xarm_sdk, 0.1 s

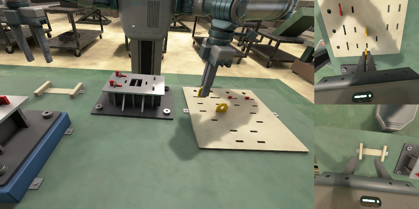R 508 -378 134, 0 0 -100, 4 100 0, 60. L 616 237 86, 0 -1 -100, 100 8 0, 6. Camera 1072 51 358, -80 4 -60, 1 100 6
right.set_servo_cartesian([508.2, -378.1, 133.7, 179.9, -0.2, 177.5])
right.set_gripper_position(396)
left.set_servo_cartesian([615.9, 237.1, 85.6, 180.0, 0.4, 94.6])
left.set_gripper_position(38)

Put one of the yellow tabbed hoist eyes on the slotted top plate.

right.set_servo_cartesian([508.3, -378.1, 133.8, 179.9, -0.2, 177.5])
left.set_servo_cartesian([606.1, 194.3, 124.7, 180.3, 0.7, 106.6])
left.set_gripper_position(0)
